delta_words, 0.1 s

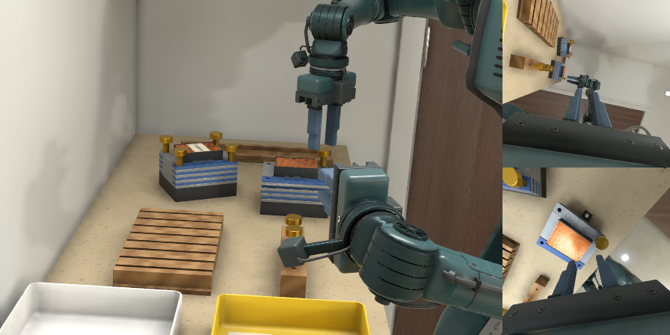R 147 424 1423, 0 100 -2, 69 2 72, 37. L 108 333 930, -23 -1 97, -1 -100 -1, 17. Base. Camera 553, 2 32 95, 100 -5 0

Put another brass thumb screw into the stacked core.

R left 6 down 2 near 26 ccw 30 L right 0 B500500500
